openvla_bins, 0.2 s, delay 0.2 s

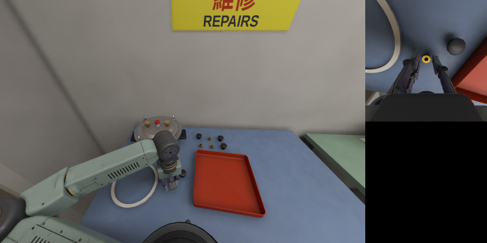R -50 265 527, 0 79 61, 97 -15 19, 30. Base. Camera 561, 0 -79 -61

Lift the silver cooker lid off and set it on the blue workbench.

127 95 103 127 130 131 78 128 128 128
